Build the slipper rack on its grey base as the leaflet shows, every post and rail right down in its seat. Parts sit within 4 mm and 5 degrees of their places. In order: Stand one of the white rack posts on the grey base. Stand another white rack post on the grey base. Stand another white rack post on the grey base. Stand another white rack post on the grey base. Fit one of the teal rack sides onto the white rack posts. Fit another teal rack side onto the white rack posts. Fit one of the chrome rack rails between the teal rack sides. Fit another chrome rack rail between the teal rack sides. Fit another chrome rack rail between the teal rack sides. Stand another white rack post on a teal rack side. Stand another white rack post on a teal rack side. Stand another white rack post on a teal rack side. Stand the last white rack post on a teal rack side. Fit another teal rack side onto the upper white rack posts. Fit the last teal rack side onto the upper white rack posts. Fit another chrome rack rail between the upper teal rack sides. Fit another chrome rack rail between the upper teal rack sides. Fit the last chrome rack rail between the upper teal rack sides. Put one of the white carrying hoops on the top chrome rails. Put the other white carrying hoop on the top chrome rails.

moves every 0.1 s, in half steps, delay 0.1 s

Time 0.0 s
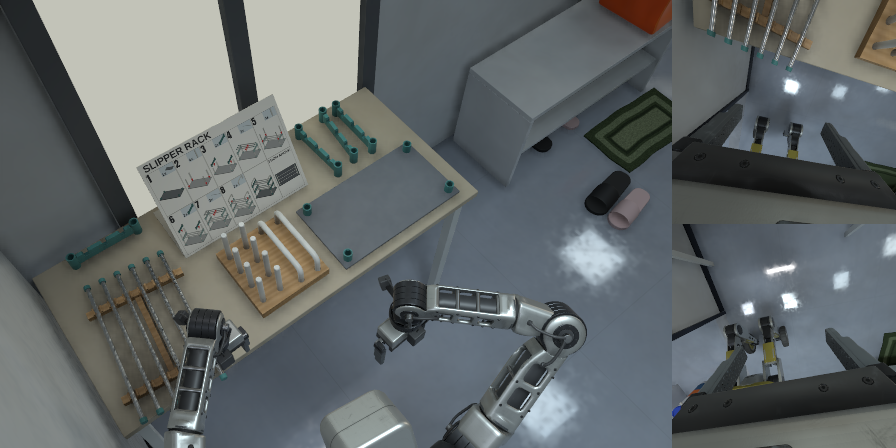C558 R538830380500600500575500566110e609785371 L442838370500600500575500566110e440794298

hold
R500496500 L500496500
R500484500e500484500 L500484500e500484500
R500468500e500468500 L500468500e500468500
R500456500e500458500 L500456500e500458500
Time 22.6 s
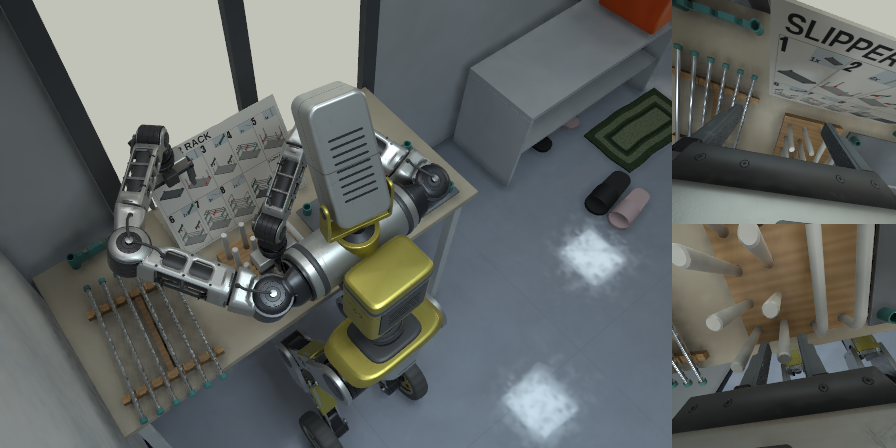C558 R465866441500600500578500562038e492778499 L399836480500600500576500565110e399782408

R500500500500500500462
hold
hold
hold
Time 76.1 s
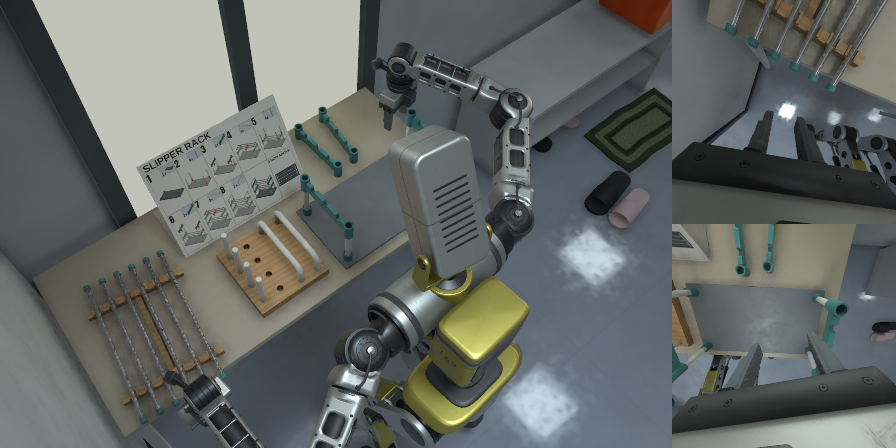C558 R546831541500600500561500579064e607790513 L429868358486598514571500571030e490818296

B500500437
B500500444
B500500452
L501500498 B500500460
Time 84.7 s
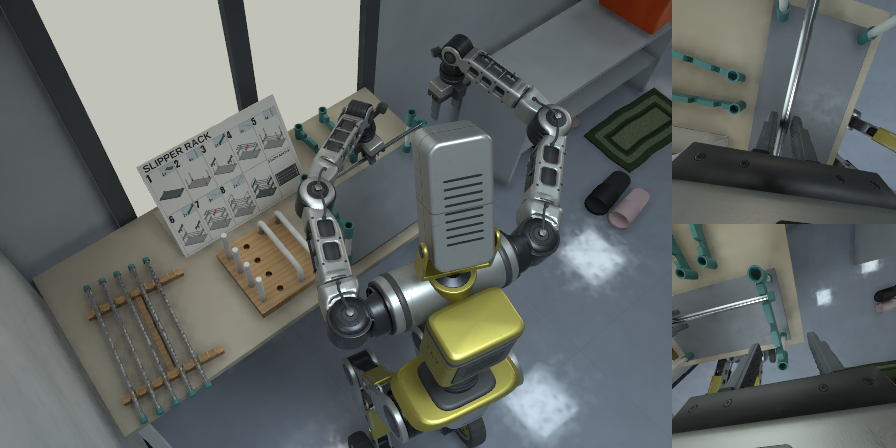C558 R575831548500600500579500562064e627790500 L525855526516598512562500422029e491798452

hold
L500490500
L500468500
L496446494
L485440482500496500500
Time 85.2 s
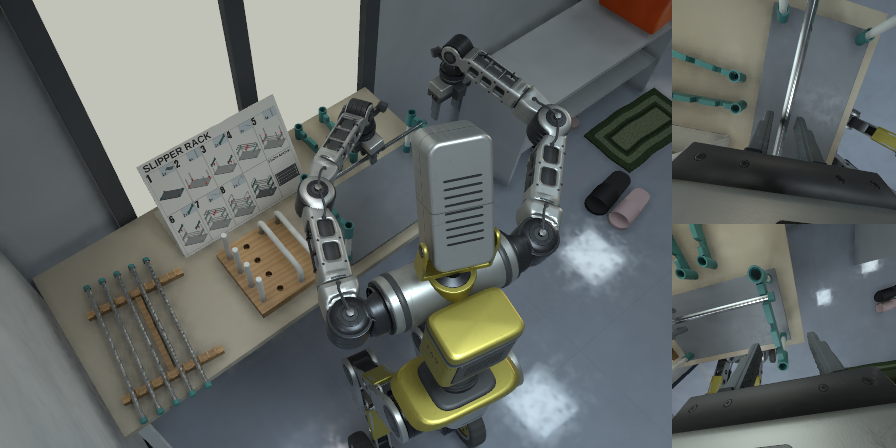C558 R575831548500600500579500562064e627790500 L525853526516598512562500422029e491797452

L470452464498492499500
L451476440496482501500e415470459
L436498422496474501500e399474445
R500500500 L431506414496472501500
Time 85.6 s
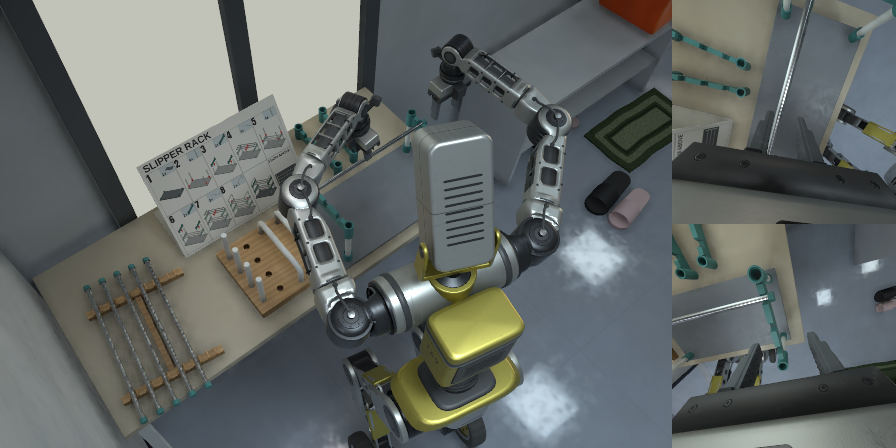C558 R575831548500600500579500562064e627790500 L518843519514598513567500426029e479790447

L430508411494472500500
L431508414494472500500
L431510414496472501500e427492425
L431510414496472501500e434492422
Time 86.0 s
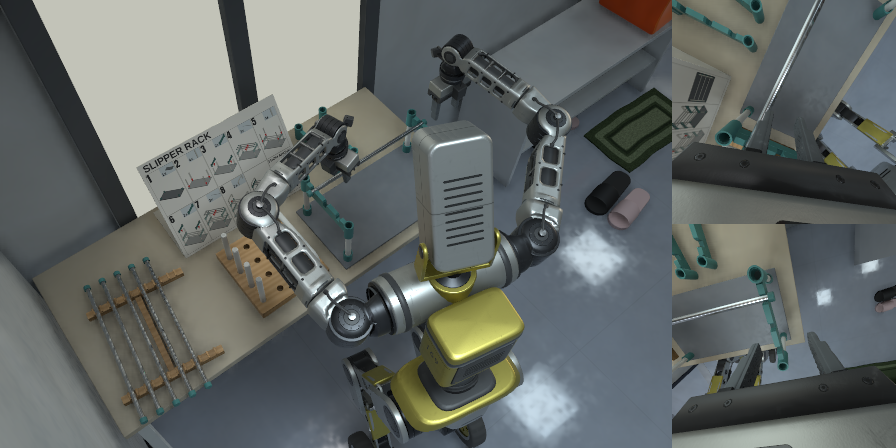C558 R575831548500600500579500562064e627790500 L504844500511599512581498442029e459787432

L430510411494474500500e440496417
L429510413494478500500e446502413
L431512414496478501500e453506411
L431514414496476501500e459510407
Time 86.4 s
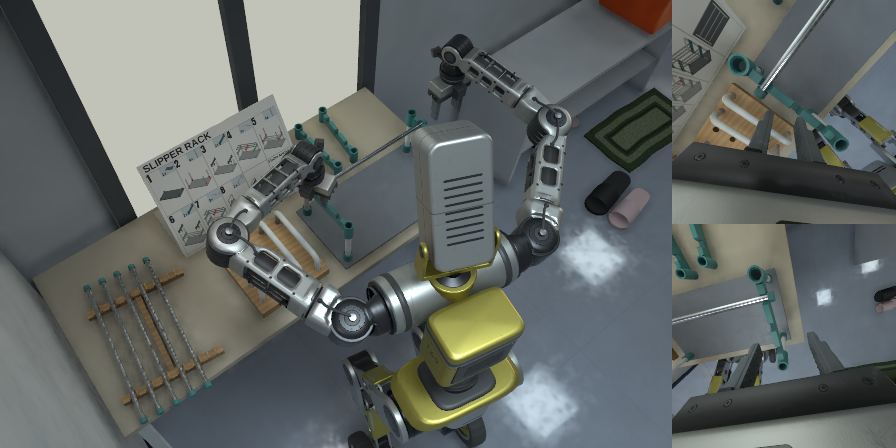C558 R575831548500600500579500562064e627790500 L489846482509599512591497458029e445786414

L429512413494472500500e466512405
L431512414493472502500e473514403
L431512414493472502500e480518402
L431512414496472501500e487522398
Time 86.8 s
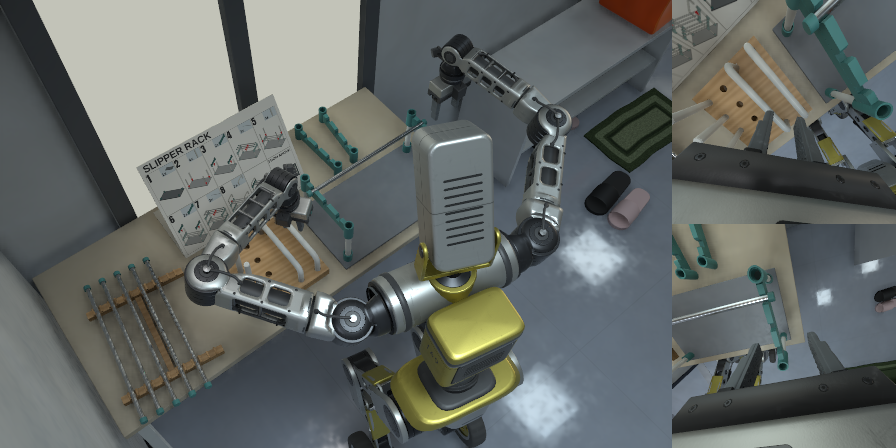C558 R575831548500600500579500562064e627790500 L474849463506599510597496477029e438789393

L431512414496472501500
L433514413494472500500
L433512415495474502500
L431512414495476502500
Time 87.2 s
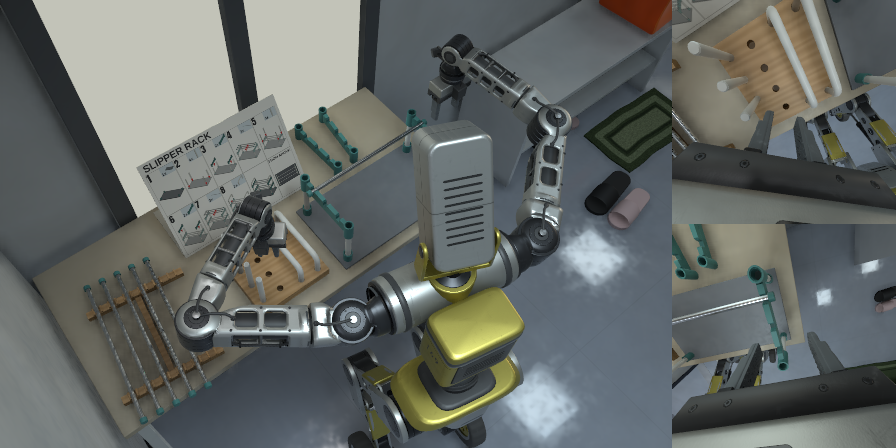C558 R575831548500600500579500562064e627790500 L459851445504600508600496498029e436794371

L431514414496478501500
L432520417496476501500
L434524417496476501500
L434528417496476501500
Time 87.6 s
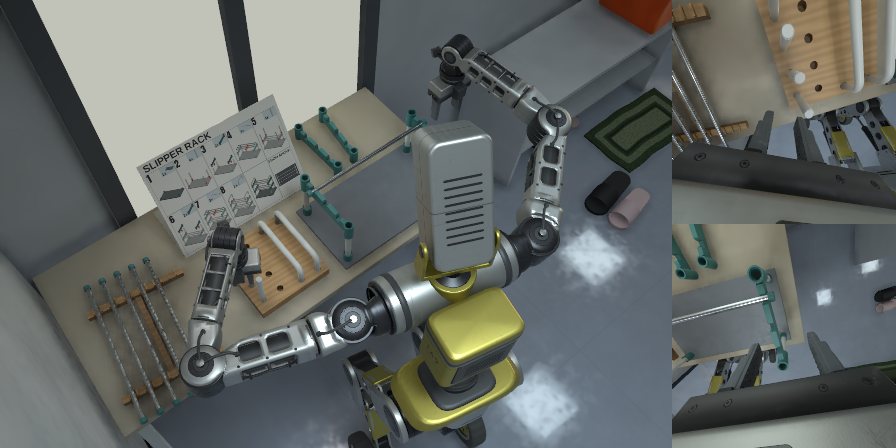C558 R575831548500600500579500562064e627790500 L446854429503600506599496513029e441801351

L434528417495474502500e537528437
L435530415495474502500e535526449
L434530417496474501500e532520456
L434530417496474501500e530514464
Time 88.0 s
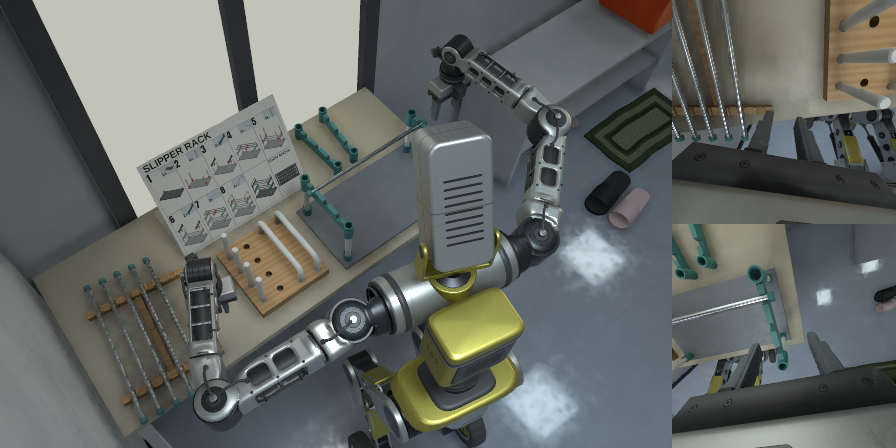C558 R575831548500600500579500562064e627790500 L430861409501600503594498534029e449807337

L440526424496476501500e525512473
L452522438495482502500e517508483
L468516459497488501500
L484508479499494502500
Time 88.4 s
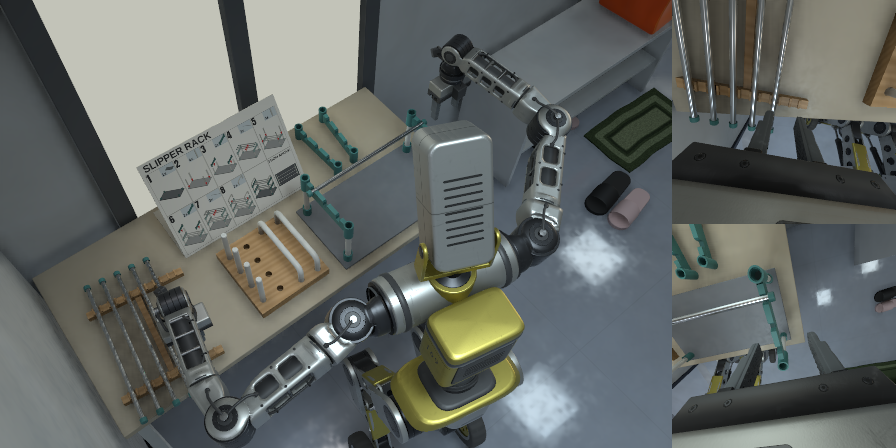C558 R575831548500600500579500562064e627790500 L417866393501600501587499549029e454810331

hold
hold
hold
hold
L488510521
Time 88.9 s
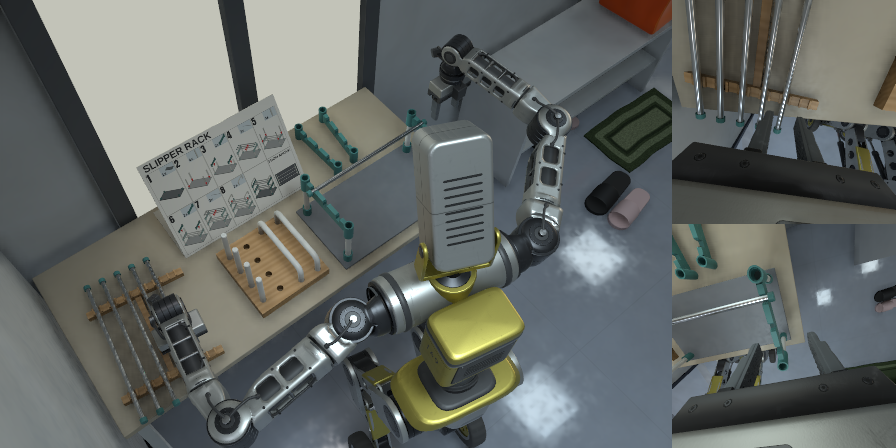C558 R575831548500600500579500562064e627790500 L415867390500600500586500552029e455810330

L475522542
L463534561
L458542572
L454546577500500500500
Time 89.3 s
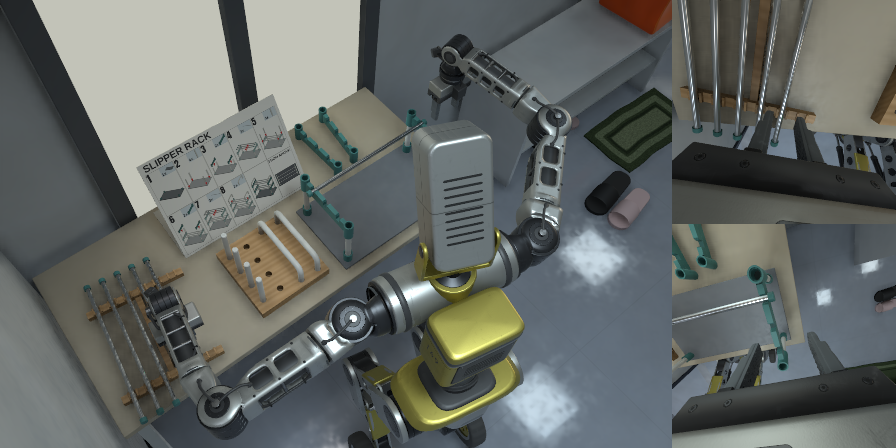C558 R575831548500600500579500562064e627790500 L411871396500600500586500552029e449807337

L454546577
L458548570
L467552558
L480552533
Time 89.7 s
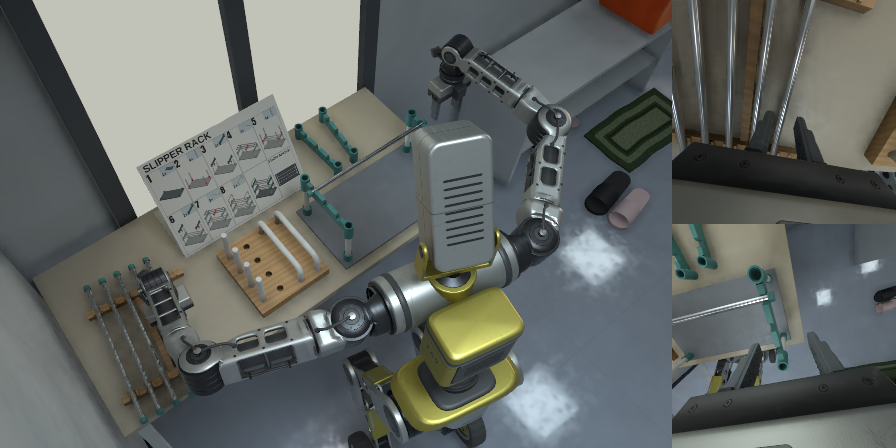C558 R575831548500600500579500562064e627790500 L401882414500600500586500552029e438802358

L492546512
L498528499
hold
hold
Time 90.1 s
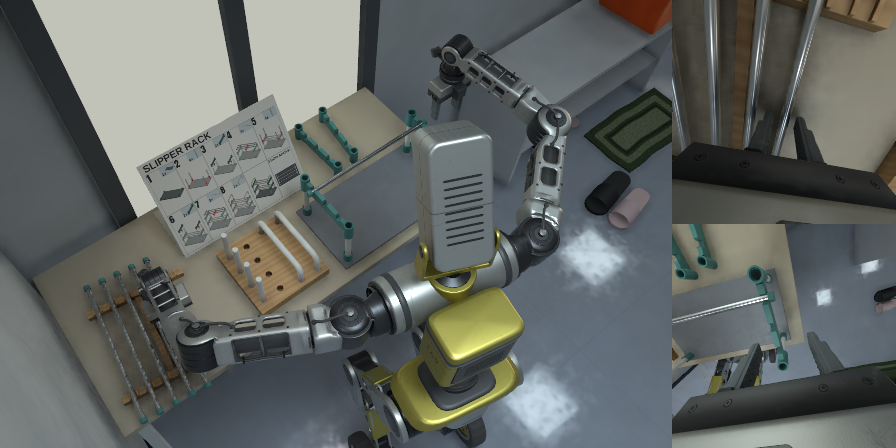C558 R575831548500600500579500562064e627790500 L398891418500600500586500552029e436803367

L500498500500500500470
hold
hold
hold
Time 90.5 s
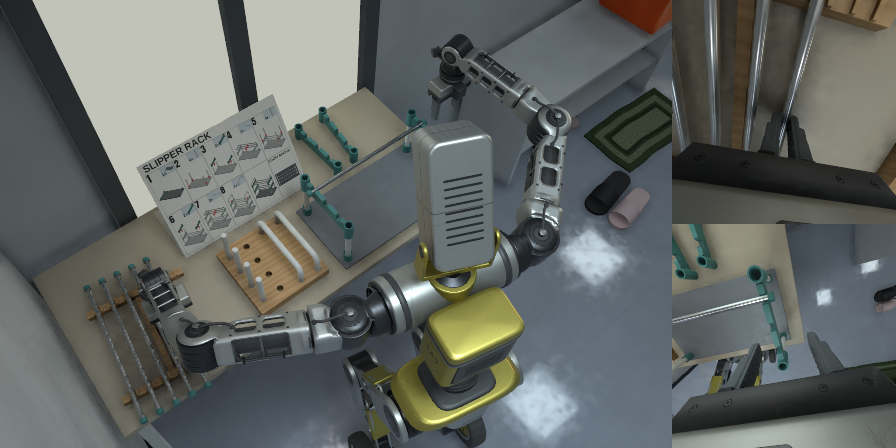C558 R575831548500600500579500562064e627790500 L398891418500600500586500552010e436803367

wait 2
L501472503
L505442504
L519418513500504500500
L534408525500510500500
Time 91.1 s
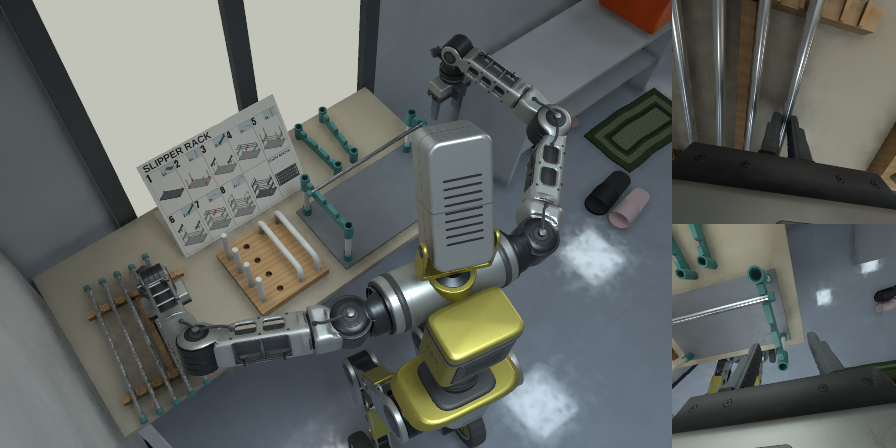C558 R575831548500600500579500562064e627790500 L399885419500600500586500552010e437802364

L546406533500516500500
L554412540498518499500
L566426549498522499500
L575442556501524498500
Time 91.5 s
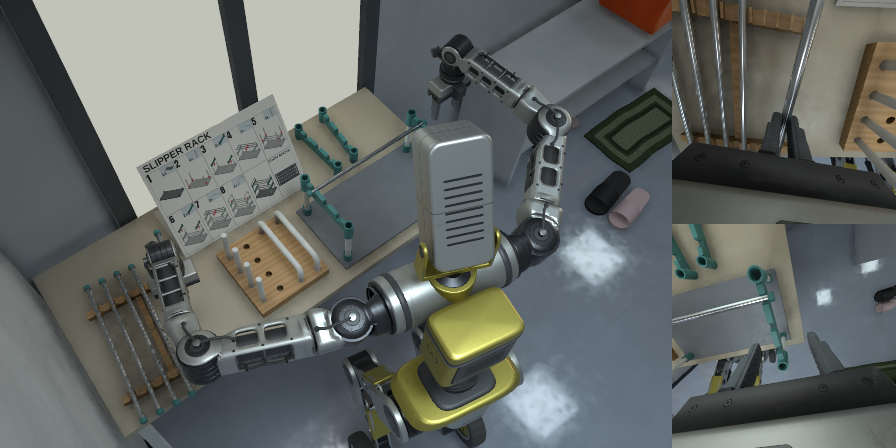C558 R575831548500600500579500562064e627790500 L408866425500600500590500543010e438800360

L583458559501524498500
L586470562501524498500e493478544
L589476566500526500500e493474550
L589476566500526500500e495474557
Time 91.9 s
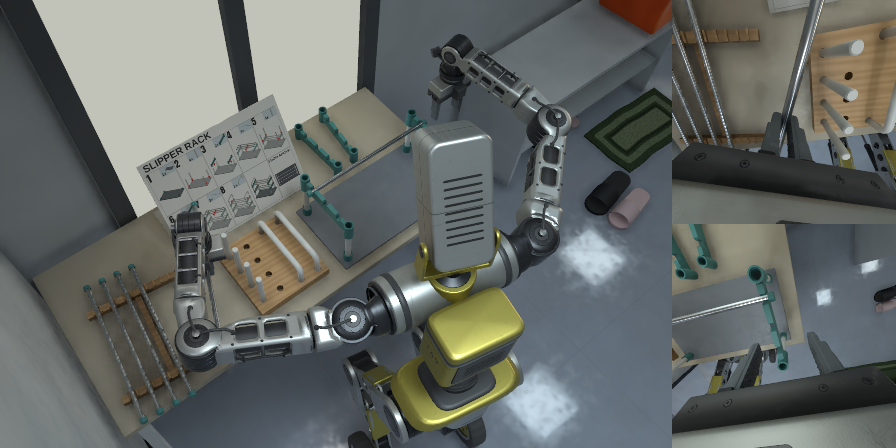C558 R575831548500600500579500562064e627790500 L425856437500600500597500526010e437796366

L590476564501528498500
L587476565501528498500
L587476565500530500500
L587478565500530500500
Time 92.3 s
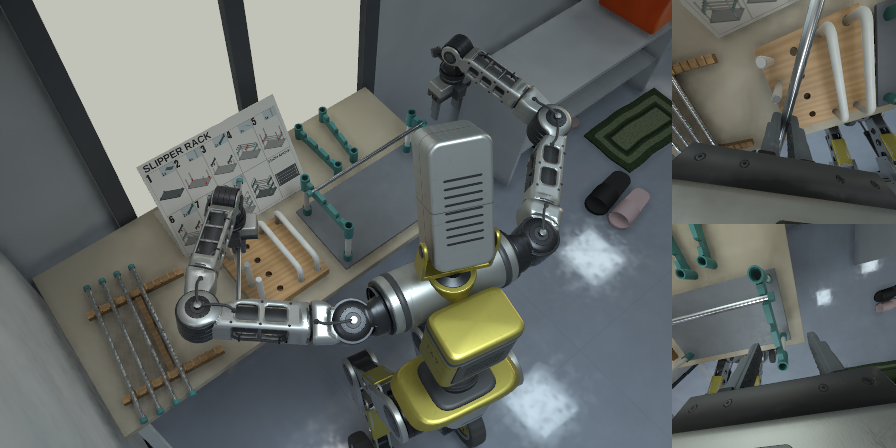C558 R575831548500600500579500562064e627790500 L444850451500600500600500506010e436791380

L588478563501528498500e515470577
L584478562501526498500
L579484558502522501500
L577492557502520501500
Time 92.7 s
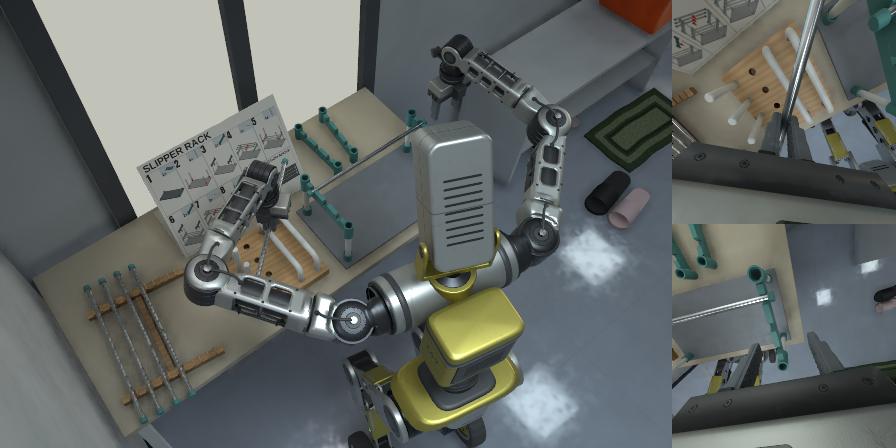C558 R575831548500600500579500562064e627790500 L463846465500600499599500484010e439786397

L581496558500522500500
L588496563501528498500e542490585
L589498566501530498500e550490586
L589498566500530500500e557494584
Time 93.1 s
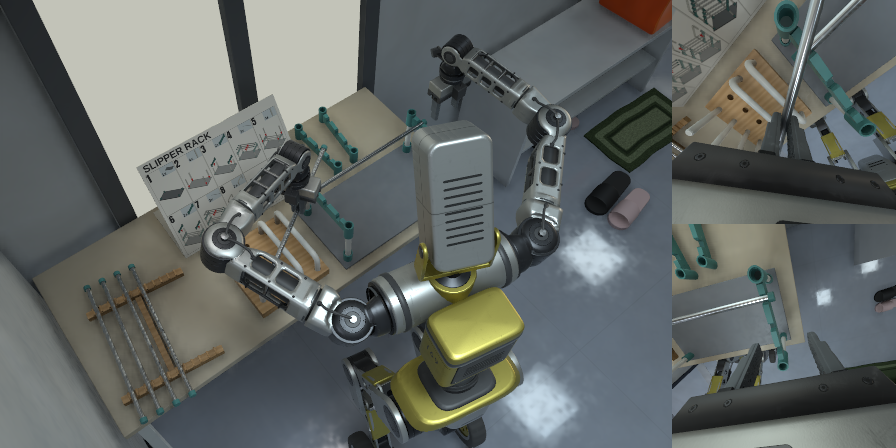C558 R575831548500600500579500562064e627790500 L481844477500600499595500467010e446783415

L591498566500528500500e563500580
L591498566503528499500e569500575
L589498566503528499500
L589498566502528501500
